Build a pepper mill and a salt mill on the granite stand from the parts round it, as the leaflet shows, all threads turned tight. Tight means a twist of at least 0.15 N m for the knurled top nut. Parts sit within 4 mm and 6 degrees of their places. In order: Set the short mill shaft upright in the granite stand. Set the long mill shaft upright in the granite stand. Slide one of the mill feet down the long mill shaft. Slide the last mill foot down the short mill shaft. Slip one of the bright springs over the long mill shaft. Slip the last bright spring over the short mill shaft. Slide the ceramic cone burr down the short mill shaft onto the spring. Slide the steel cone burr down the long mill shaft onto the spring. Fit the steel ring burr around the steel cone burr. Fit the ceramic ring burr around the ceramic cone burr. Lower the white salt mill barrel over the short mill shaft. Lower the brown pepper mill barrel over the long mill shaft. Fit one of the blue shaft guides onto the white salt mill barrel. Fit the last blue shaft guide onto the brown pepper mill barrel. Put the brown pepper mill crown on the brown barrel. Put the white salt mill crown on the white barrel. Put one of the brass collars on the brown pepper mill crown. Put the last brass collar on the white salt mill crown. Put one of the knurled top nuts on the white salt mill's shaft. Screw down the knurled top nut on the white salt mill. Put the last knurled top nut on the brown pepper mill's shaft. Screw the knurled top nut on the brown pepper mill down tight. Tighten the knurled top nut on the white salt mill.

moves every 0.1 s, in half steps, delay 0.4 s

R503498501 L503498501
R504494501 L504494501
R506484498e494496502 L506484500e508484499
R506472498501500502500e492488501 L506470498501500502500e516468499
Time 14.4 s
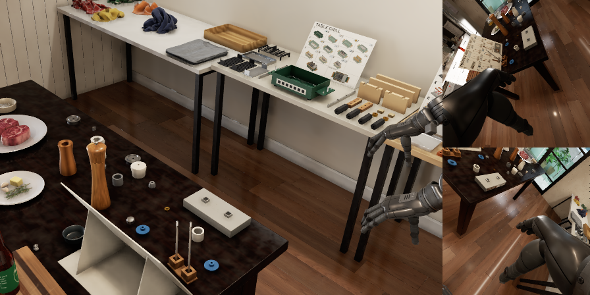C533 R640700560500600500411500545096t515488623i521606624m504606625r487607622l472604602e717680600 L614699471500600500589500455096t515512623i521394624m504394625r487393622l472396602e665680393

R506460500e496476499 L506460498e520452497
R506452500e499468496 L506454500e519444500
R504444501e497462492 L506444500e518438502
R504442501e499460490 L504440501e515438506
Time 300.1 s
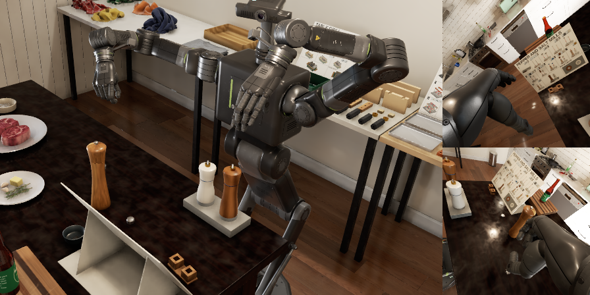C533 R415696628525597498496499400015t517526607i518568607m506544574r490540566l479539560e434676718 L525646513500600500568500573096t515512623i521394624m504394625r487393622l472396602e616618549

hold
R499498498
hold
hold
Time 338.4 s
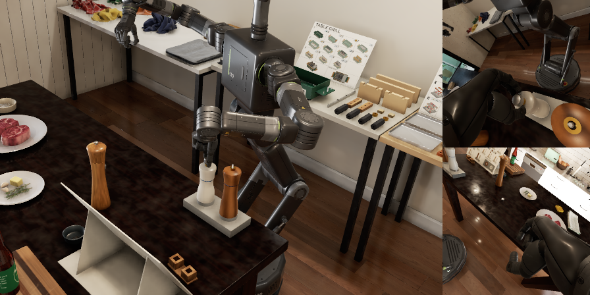C533 R415693747523597489458500409015t517526607i518568607m506544574r490540566l479539560e471676814 L501718573500600500507500400031t515477625i524430626m507430625r490459563l478460558e572681563

L500498500501390502500
L500498500501392502500
L498496501501398502500
L498498501498404501500
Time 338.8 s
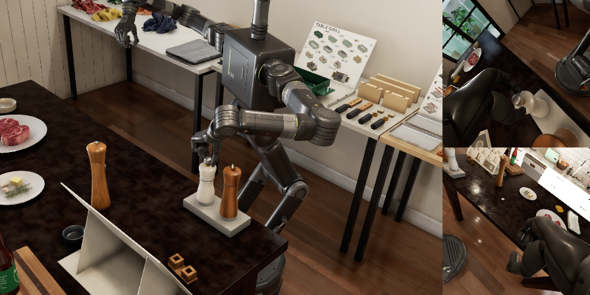C533 R415693747523597489458500409015t517526607i518568607m506544574r490540566l479539560e471676814 L502718573501600500570499428031t515477625i524430626m507430625r490459565l478461559e590678567

L498498501498408501500
L498498501500410500500
L498498501501408502500
L497500499501402502500
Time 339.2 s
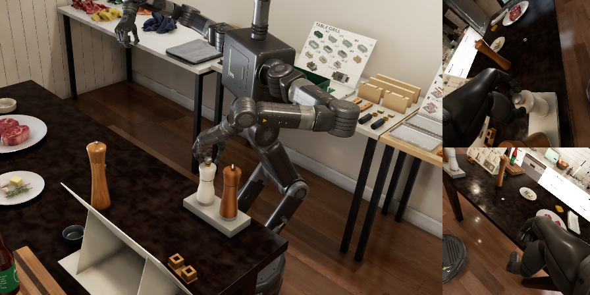C533 R415693747523597489458500409015t517526607i518568607m506544574r490540566l479539560e471676814 L502718573501600500599500484031t515477625i524430626m507430625r490460566l478461559e601674572

L497500497500422500500
L497498497500456500500
hold
hold
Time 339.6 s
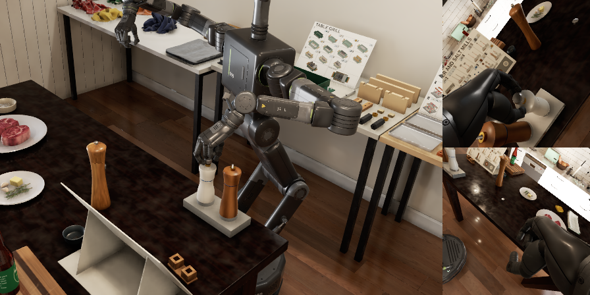C533 R415693747523597489458500409015t517526607i518568607m506544574r490540566l479539560e471676814 L502718573500600500589500546031t515477625i524430626m507430625r490460566l478461559e602673573

Lt500494500i500506500m500505500
hold
Lt500495500i500506500m500505500
Lt500495500i500507500m500505500
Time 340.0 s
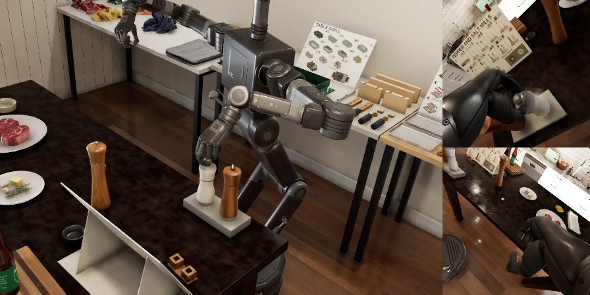C533 R415693747523597489458500409015t517526607i518568607m506544574r490540566l479539560e471676814 L501718573500600500572500569031t515477625i524430626m507430625r490460566l478461559e596676570

Lt499500500i500502500m500505500
Lm500505500
Lt500493498i499505498m500501499
Lt501486496i499508498m499502498r500499498l501500498
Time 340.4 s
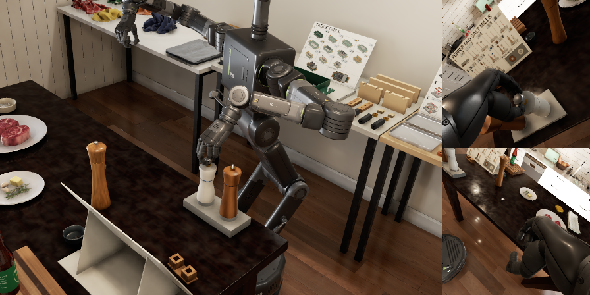C533 R415693747523597489458500409015t517526607i518568607m506544574r490540566l479539560e471676814 L501718573500600500573500569020t515471625i524436626m507437625r490460566l478461559e596676570

Lt502484496i499508498m499504498r500500497
Ll501499497
Li498509497m500505498r500500497
Li498510497r500500497l501500498
L500500500500522500500l500500498
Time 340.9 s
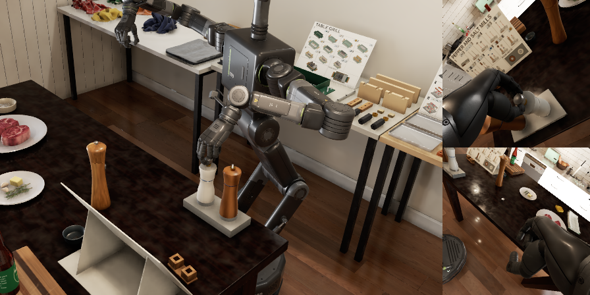C533 R415693747523597489458500409015t517526607i518568607m506544574r490540566l479539560e471676814 L501718573500600500573500569018t515470624i524437626m506438625r490460564l479461558e596676570

L500500500500558500500t502486496r500499497l500500498
L502500499500584500500t502484495i498511497m500505498r500499497l500500498e543488521
L502500499500592500500t502483495m500506498l500499498
L499500498501592502500t502482494i498512496r500499498l500499498
L499500498501592502500r500499498
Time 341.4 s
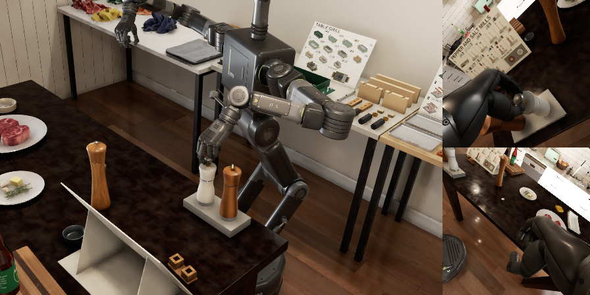C533 R415693747523597489458500409015t517526607i518568607m506544574r490540566l479539560e471676814 L501718573500600500576500565017t515470624i524437626m506439625r490460561l479460555e597675570

L499500498500594500500l500499499
L499500498500598500500
L499500498500604500500m500506497r500499499
L499500498500608500500
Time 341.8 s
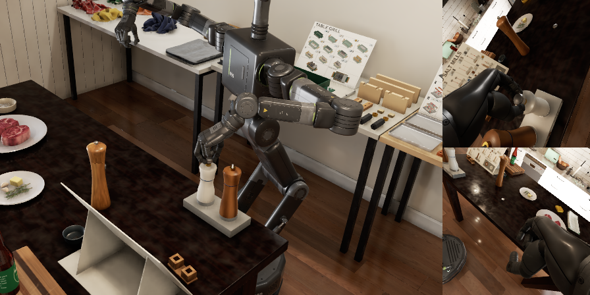C533 R415693747523597489458500409015t517526607i518568607m506544574r490540566l479539560e471676814 L502718573500600500599500511017t515470624i524437626m506439625r490459558l478459552e603674573

L497500499500610500500
L498500501500610500500
L500500500500608500500e404518478
L500500500499582498500
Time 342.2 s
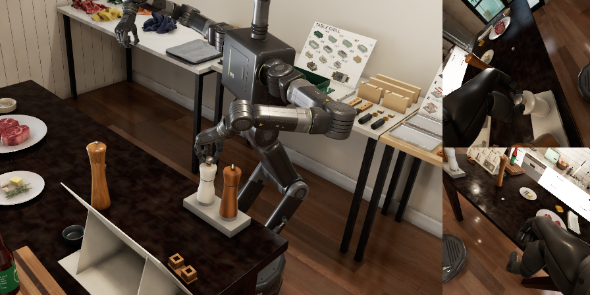C533 R415693747523597489458500409015t517526607i518568607m506544574r490540566l479539560e471676814 L502718573500600500584500446017t515470624i524437626m506439625r490458556l478458551e596676569

L500498500499542498500
hold
hold
L502500499498500501500
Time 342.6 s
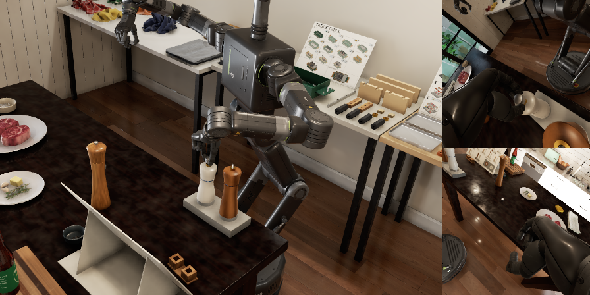C533 R415693747523597489458500409015t517526607i518568607m506544574r490540566l479539560e471676814 L501718573499600501516501401017t515470624i524437626m506439625r490457556l478458551e574681563

hold
hold
Lt501488497i499508498m500504499
Lt500496499i500502499m500501499
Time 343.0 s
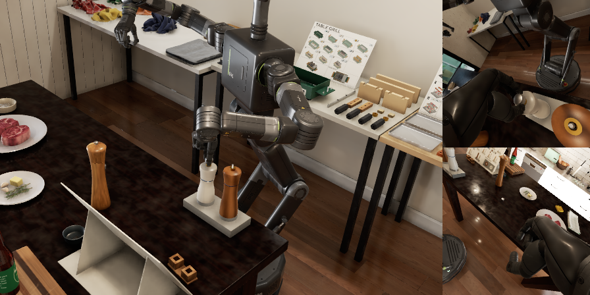C533 R415693747523597489458500409015t517526607i518568607m506544574r490540566l479539560e471676814 L501718573500600500506500400017t515470624i524437626m506439625r490457556l478458551e572682563

Lt500501500i500499500m500499500
Lt500501500i500499500m500499500
Lt500502500i499498500m500498500
L502498499t500502500i500498500m500497500
Lt500506500i500493500m500493500r500501502l500501501
Lt500504500i500495500r500501504l501502503
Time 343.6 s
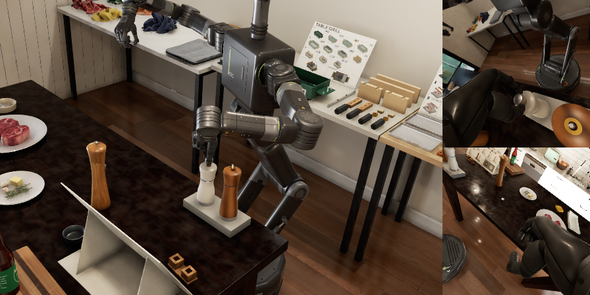C533 R415693747523597489458500409015t517526607i518568607m506544574r490540566l479539560e471676814 L501718573500600500506500400020t515472624i524436626m506438625r490457556l478458551e572682563

Lt500502500i500497499l501502506
Lr500501506l500500504
Ll500500503
Lr500501505l500500502
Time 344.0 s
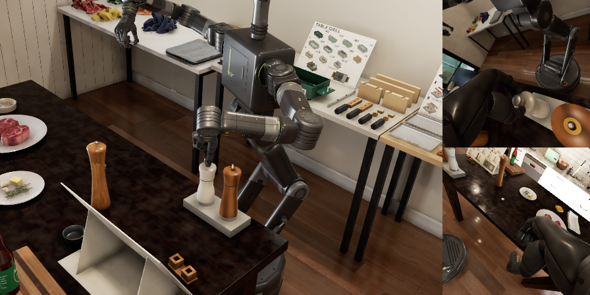C533 R415693747523597489458500409015t517526607i518568607m506544574r490540566l479539560e471676814 L501718573500600500506500400031t515476625i524430626m507431625r490458558l478459553e572682563

L500498500500490500500r500500502
L500500500500454500500r500500502l500500501
L500500500500416500500
L502498499500396500500l501501501
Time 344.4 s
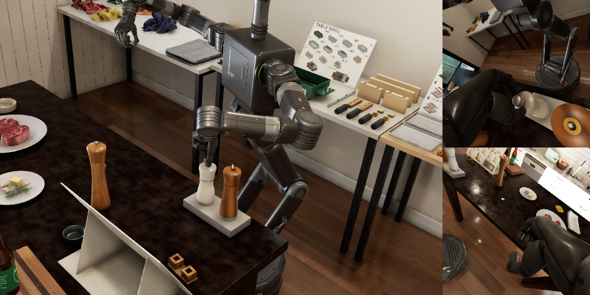C533 R415693747523597489458500409015t517526607i518568607m506544574r490540566l479539560e471676814 L501718573500600500506500400031t515476624i524430625m507430625r490459564l478460557e572682563

L503496501501392502500
L503498501501392502500
L501498502501392502500
L498498501501396502500
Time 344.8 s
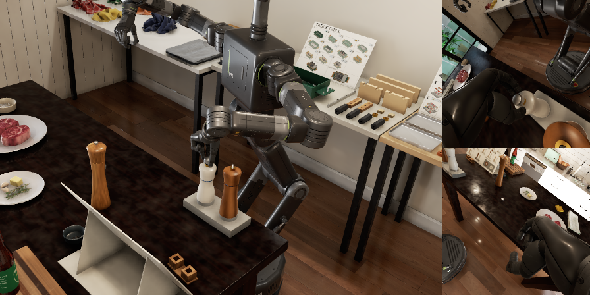C533 R415693747523597489458500409015t517526607i518568607m506544574r490540566l479539560e471676814 L501718573501600500551499414032t515476624i524430625m507430625r490460566l478460559e584680565

L498498501500402500500
L498498501500408500500
L498500501500408500500
L498500501501408502500
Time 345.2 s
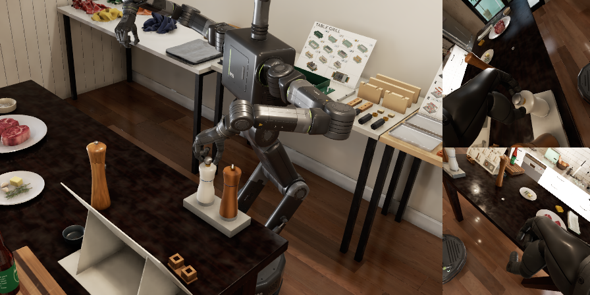C533 R415693747523597489458500409015t517526607i518568607m506544574r490540566l479539560e471676814 L502718573501600500593499463032t515476624i524430625m507430625r490460566l479461559e597676570

L497500499498404501500
L497498497498414501500
L497496497498446501500
L499498498500478500500
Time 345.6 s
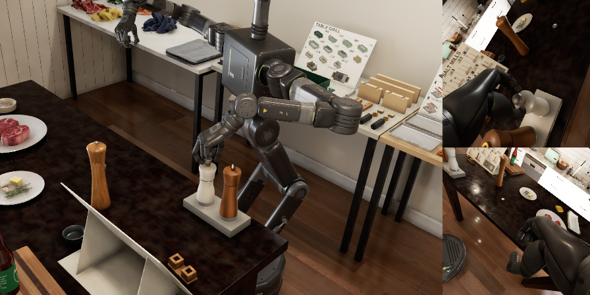C533 R415693747523597489458500409015t517526607i518568607m506544574r490540566l479539560e471676814 L502718573501600500596499527032t515476624i524430625m507430625r490460566l479461559e603673573

hold
L500500500t500496500i500503500m500503500
Lt500495500i500504500m500504500
Lt500495500i500504500m500504500
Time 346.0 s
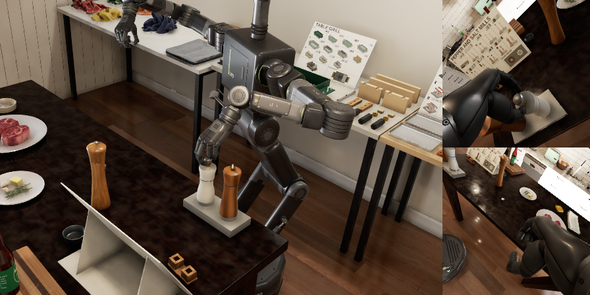C533 R415693747523597489458500409015t517526607i518568607m506544574r490540566l479539560e471676814 L501718573500600500573501569032t515476624i524430625m507430625r490460566l479461559e596676570

Lt500495500i500504500m500504500
Lt500496500i500504500m500504500
Lt500501500i500505500m500504500
Lt500496499i499501500m500501500
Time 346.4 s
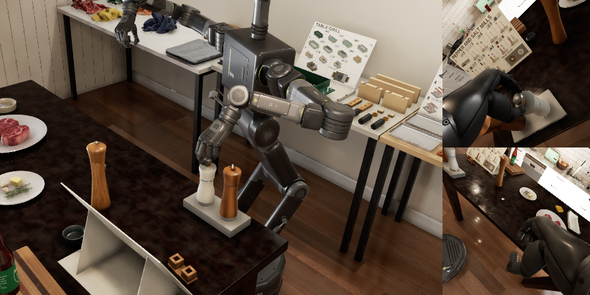C533 R415693747523597489458500409015t517526607i518568607m506544574r490540566l479539560e471676814 L501718573500600500573500569023t515472624i524433625m506434625r490460566l479461559e596676570

Lt501488497i499503499m500503499r500500498l500500498
Lt502481494i499505498m499505497r500500497
Lt502482494i499508497m499507497l501500497
Li499510497m500508497r500500497
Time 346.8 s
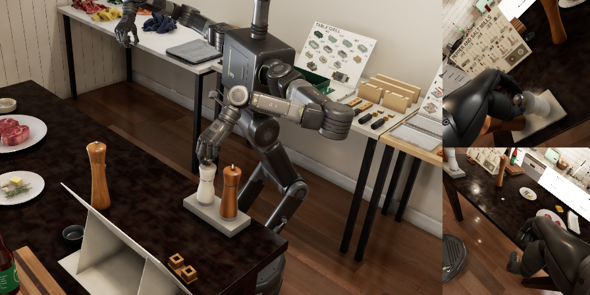C533 R415693747523597489458500409015t517526607i518568607m506544574r490540566l479539560e471676814 L501718573500600500573500569020t515472625i524436626m507437625r490460566l479461559e596676569

Lt501484495m500508497r500500497l501499498
L500500500500512500500l500500498
L500500500500546500500r500500497l500500498
L502500499502578499500e543486521
L501500497502592499500r499500497l500499498
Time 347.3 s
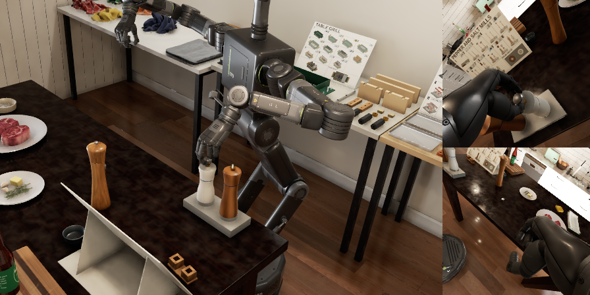C533 R415693747523597489458500409015t517526607i518568607m506544574r490540566l479539560e471676814 L501718573500600500573500569017t515468624i524435625m506437625r491460562l479461556e596676570

L501500497501592502500
L499500498501592502500
L499500498501592502500r500499499l500499499
L497500499500596500500
